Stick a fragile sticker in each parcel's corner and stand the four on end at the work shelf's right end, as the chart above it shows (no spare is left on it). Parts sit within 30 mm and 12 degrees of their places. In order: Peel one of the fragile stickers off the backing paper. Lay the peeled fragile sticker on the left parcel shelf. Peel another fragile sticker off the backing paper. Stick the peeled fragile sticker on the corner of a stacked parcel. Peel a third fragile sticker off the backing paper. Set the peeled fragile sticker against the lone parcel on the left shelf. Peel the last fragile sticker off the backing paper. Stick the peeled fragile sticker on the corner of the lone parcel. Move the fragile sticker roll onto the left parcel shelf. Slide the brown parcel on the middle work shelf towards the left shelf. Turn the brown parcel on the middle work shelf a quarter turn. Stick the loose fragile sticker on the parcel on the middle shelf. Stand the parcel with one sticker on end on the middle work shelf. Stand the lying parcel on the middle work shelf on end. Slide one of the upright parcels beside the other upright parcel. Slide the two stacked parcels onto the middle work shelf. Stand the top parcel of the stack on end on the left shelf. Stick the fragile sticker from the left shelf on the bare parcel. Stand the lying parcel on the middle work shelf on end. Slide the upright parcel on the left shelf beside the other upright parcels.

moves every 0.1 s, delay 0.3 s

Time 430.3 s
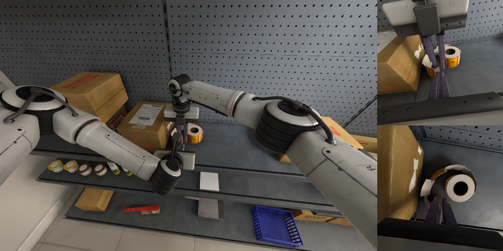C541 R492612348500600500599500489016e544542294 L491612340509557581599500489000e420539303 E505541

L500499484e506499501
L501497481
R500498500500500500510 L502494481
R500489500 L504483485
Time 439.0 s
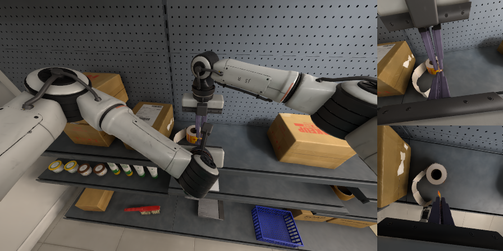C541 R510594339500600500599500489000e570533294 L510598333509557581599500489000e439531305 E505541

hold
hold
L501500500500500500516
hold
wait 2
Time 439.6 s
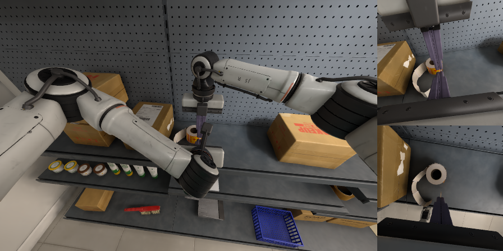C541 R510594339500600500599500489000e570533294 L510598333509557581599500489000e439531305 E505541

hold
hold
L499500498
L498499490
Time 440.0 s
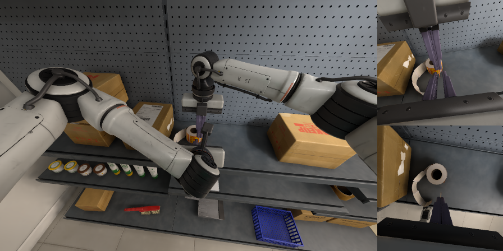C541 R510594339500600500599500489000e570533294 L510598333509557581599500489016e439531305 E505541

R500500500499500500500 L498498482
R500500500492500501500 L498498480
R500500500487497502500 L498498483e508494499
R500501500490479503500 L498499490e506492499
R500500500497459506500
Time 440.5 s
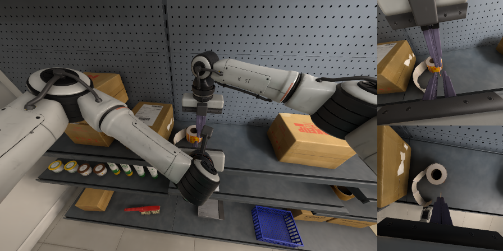C541 R510594339500600499599500489000e570533294 L509598329509557581599500489016e440531305 E505541

R500500500501450507500
R500500500501449507500
R499500500501449507500
R500500500501449507500
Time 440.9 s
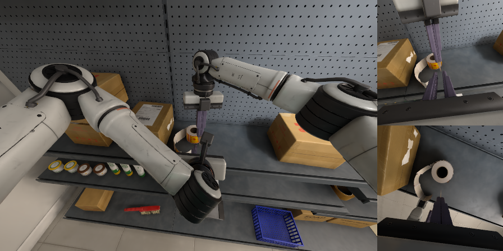C541 R510594339498599486598505521000e564535295 L509597324509557582599499489016e442529304 E505541

R501500500501449507500
R501500500501449507500
R500500500501449507500
R500500500500449507500
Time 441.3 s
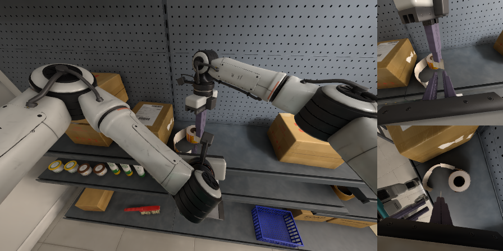C541 R510594339498599486554513583000e564535295 L509597324509557581599500489016e442530304 E505541

R500500500500448507500
R499500500501448508500
R499500500501449508500
R500500500501449507500
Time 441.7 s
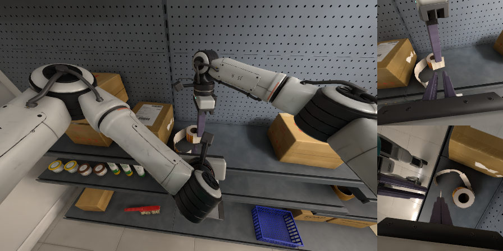C541 R510594339499599486479514597000e563536295 L509597324509557581599500489016e442530304 E505541

R500500500501449507500
R500500500501453506500 L500500501
R501500500500471504500 L501499507e499491499
R500500500500489501500 L501499513e499489498
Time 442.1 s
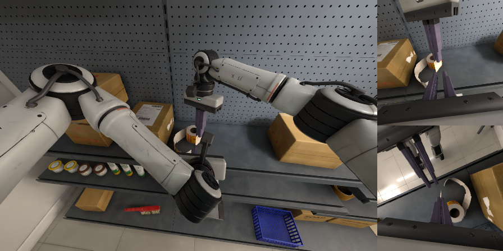C541 R510594339498599486416506554000e564536295 L509597324509557581599500489016e442530304 E505541

L502500514
L501501513
L501501511
L501501510
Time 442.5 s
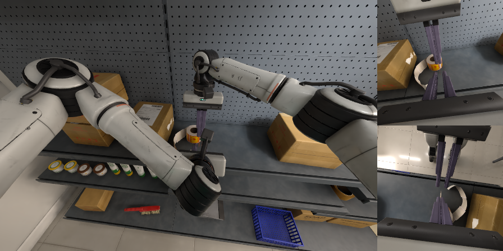C541 R510594339498599486401500511000e563537295 L509597327509557582599500489016e442527304 E505541

L501501506
hold
hold
L500500500500500500484
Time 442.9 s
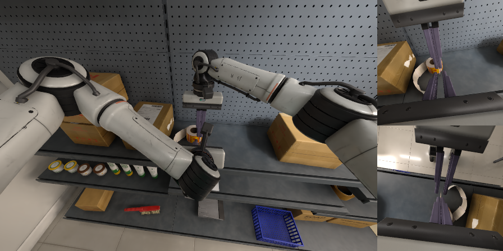C541 R510594339499599486401500511000e563536295 L509597332509557581599500489016e440527304 E505541

hold
hold
hold
hold
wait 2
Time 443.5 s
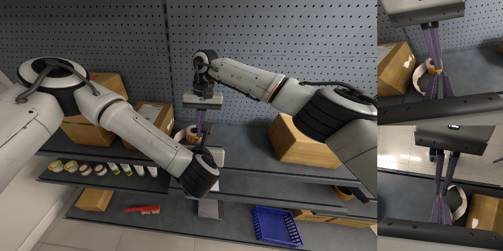C541 R510594339499599486401500511000e563536295 L510597333509557581599500489002e440527304 E505541

hold
R500500500500500500516
hold
hold
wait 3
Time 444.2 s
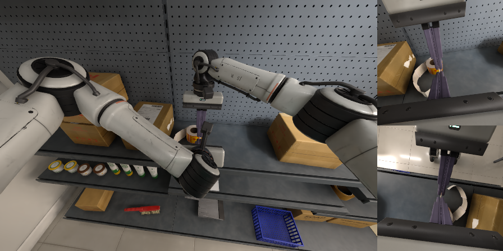C541 R510594339499599486401501511000e563536295 L509597333509557581599500489000e440527304 E505541

R500499500500500500510
R500491500
R500482500
R500479500
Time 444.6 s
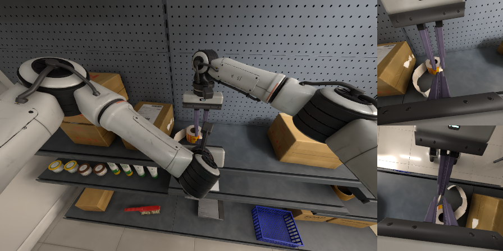C541 R510594339499599486401500511016e563536295 L510597333509557581599500489000e440527304 E505541

R500482500
R500490500
hold
hold
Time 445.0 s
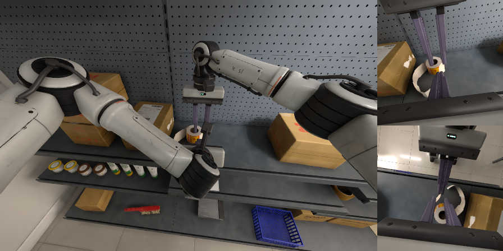C541 R510588339499599486401500511026e563533295 L510597333509557581599500489000e440527304 E505541

R500500500 L489492493497502507500
L477485487495505514500
L472481485494506516500
R499500500500504500500 L471481485493505517500
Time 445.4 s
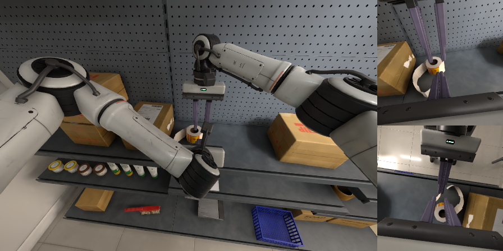C541 R510585339499599486401500511026e562532295 L510597333509557581599500489000e440527304 E505541

R500500500500520498500 L472481485493505517500e484473490
R500500500499536495500 L471481485493506517500e483475489
R500500500499544493500 L467482486493505517500e481477488
R500500500499546493500 L463484488493505517500
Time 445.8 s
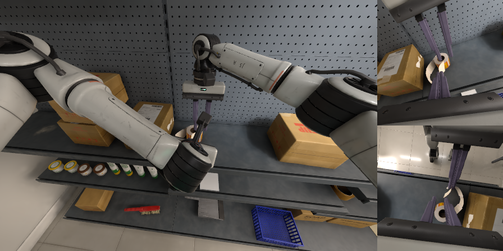C541 R510585339499599486401500513026e562532295 L498590327501565576596521480000e433517301 E505541

R500500500500546494500 L456487492494505516500
R500500500500546494500 L450490496494505515500
R499500500499546494500 L446495500494504514500
R500500500499546494500 L444499504495503512500e453499478
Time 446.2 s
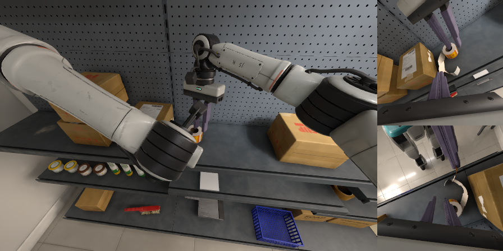C541 R510585339499599486427509568026e562531295 L484582321490572569586541469000e424506296 E505541

R500500500499545494500 L444500506496503511500
R500500500499545493500 L445500507496503511500
R500500500499546493500 L444501507496503511500
R498501500500544494500 L444501506496503511500
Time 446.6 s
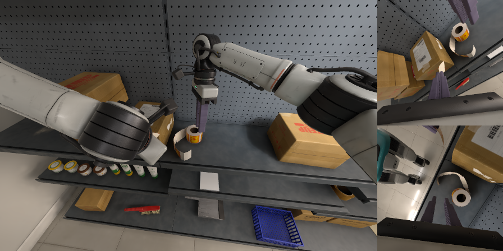C541 R510585339498599486489514598026e563531295 L461579320480574564573555459000e404505288 E505541

R488508498502532496500 L445500506497503510500e461518463
R477516496503520498500 L445500506496503510500e464520461
R470521495504516498500 L444500506496503511500e468525462
R468522496505516498500 L444501507496504511500e472533463
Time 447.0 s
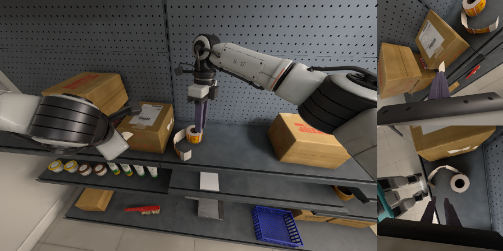C541 R509585339498599486554513583026e562530295 L436580323471574560561563452000e383511274 E505541

R467522496505516499500 L445500507496504511500e477535464
R468521496505515499500 L444500506496503511500
R472520496505514499500 L444500507497503511500
R477516497504512499500 L445500507497503511500
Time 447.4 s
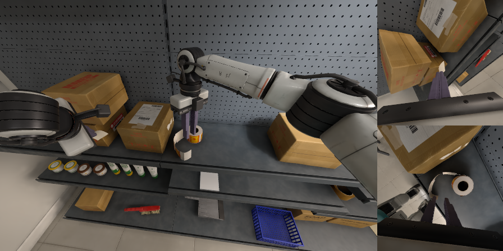C541 R498594337499600492576506565026e557533295 L412580326464573558549568445000e368523256 E505541

R486509498502507500500 L445500506496503511500
L445500507496504511500
L447506510496503510500
L449512513497503509500
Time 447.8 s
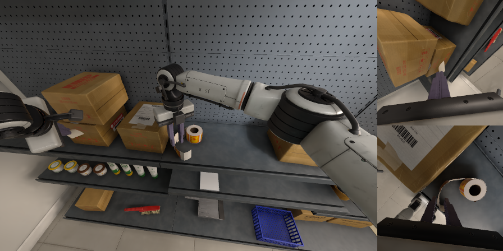C541 R485602335500600499588500547026e548536295 L387580329455570556535571439000e362537241 E505541

L453519516498502507500
L457525519499502505500
L461530521499502505500
L464532521499501504500
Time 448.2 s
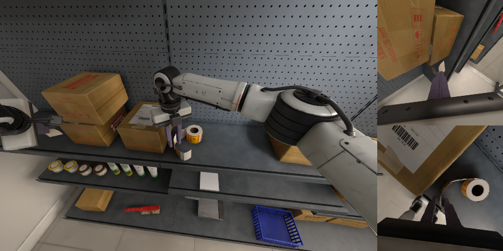C541 R484603335499600500589500546026e548537295 L363583333448566554521571433000e361544232 E505541

L471529519499501503500
L478523516
L489512510500501501500
L498504504
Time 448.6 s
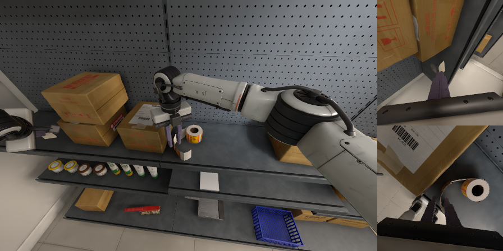C541 R484603335499600500589501546026e548537295 L345595342444564553515571431000e361543234 E505541

hold
L501500500
R500501500500499500500 L501501500
R502505499500495500500 L500510500
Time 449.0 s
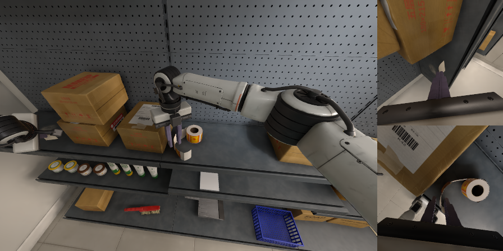C541 R484603335499600500589500546026e548537295 L338601346443563553513570430000e361541239 E505541

R504509498500491500500 L500520499
R503514499500493500500 L501521497
R501518500 L501517495
R500519499 L501514494
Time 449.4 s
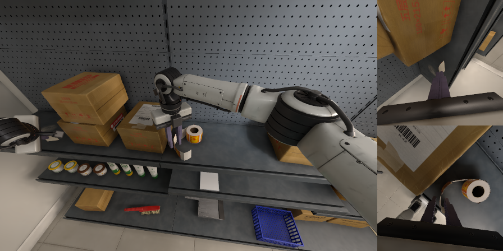C541 R485604335499600500586500550026e548537295 L338605346443563553513571430000e361541239 E505541

R500517500500500500474 L502512492
R500510500 L502511492
L502510493500500499514
L501506496
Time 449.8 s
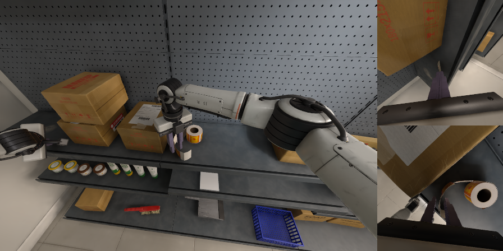C541 R485612334499600500584501554026e549541295 L339612343443563553513571430000e361541240 E505541

R500500500 L500502498500500500500
hold
hold
L500499501
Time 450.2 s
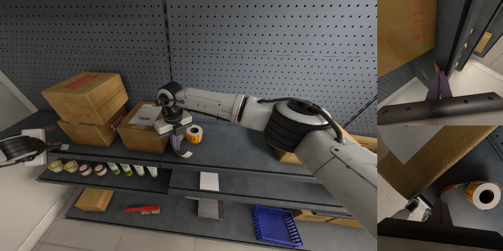C541 R485613334500600500584500554000e549542295 L340615341444563553513571430013e361542238 E505541

L499499502
L499498502
L500498502
R500499501500503500500 L500497502
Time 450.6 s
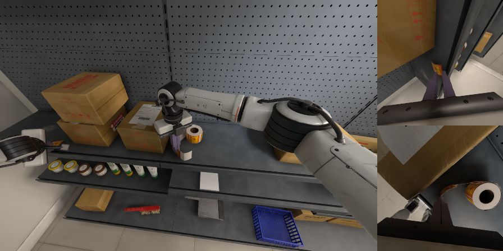C541 R485613334500600500584500554000e549542295 L339615341444563553513571430014e361542238 E505541

R500497502500508500500 L500497502
R500498502500511500500 L500495498
R501499503500513500500 L501491495
R501500503500514500500 L501488498
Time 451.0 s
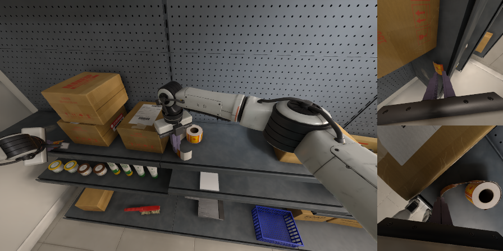C541 R485613335500600500586500551000e549542295 L339614342444563553513571430014e361542239 E505541

R500500502500513500500 L500485504
R500500502500508500500 L498484511
L498484514
L499490509
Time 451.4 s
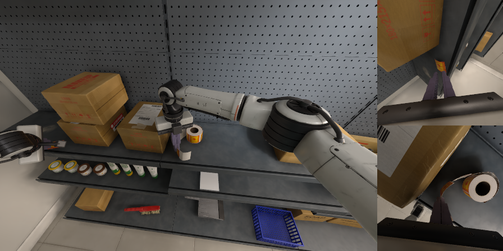C541 R485612336499600500594501533000e549542295 L340610341444563553513571430014e361542236 E505541

hold
hold
hold
L500500500
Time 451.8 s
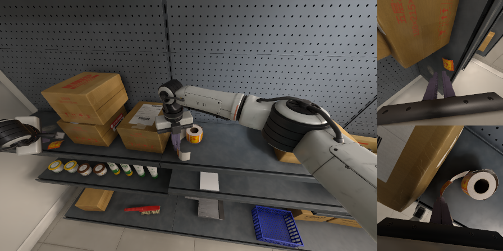C541 R485612336499600500596501528000e548542295 L339605345444563553513570430014e361541239 E505541

L503499500501500499503
L516495497503498496500
L532491494505495493500
L543488491506493490500
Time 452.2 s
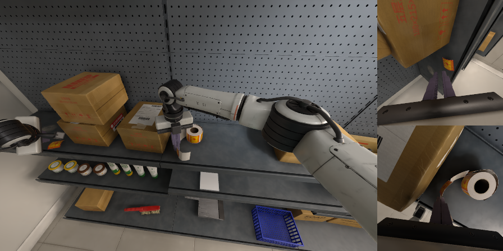C541 R485612336499600500596500529000e548542295 L339604345444563553513571430014e361541239 E505541

L548487490507493489500
L549486490508493488500
L550486491508493488500
L550486491507493488500
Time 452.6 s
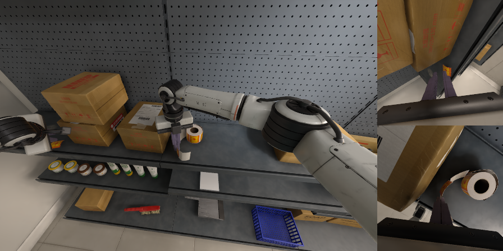C541 R485612336499600500596500529000e548542295 L354600342447565554527574438017e361541238 E505541

L550487490507493488500
L550486490507492488500
L550486491507492489500
L550486491507493489500
